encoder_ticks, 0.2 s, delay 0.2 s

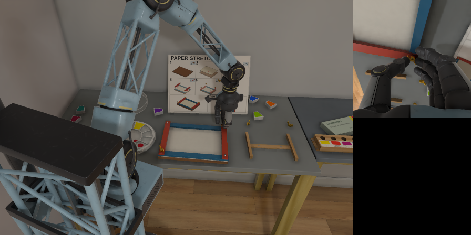R joints -5 36 -33 112 30 41 -73, 630 -216 68, 0 0 -100, 90 44 0, 11, tips 0 -18 176, 30 16 178, 0 17 178, -30 16 178. Torso joints 448. Base. Camera -349 -398 864, 72 31 -62, 40 -92 0
1987,2460,1667,3319,2392,2512,1220,11,0,-18,176,30,16,178,0,17,178,-30,16,178,448,0,0,2048

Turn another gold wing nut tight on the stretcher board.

1894,2507,1535,3321,2518,2558,1661,10,0,-18,175,30,17,178,0,15,177,-30,16,178,448,0,0,2048
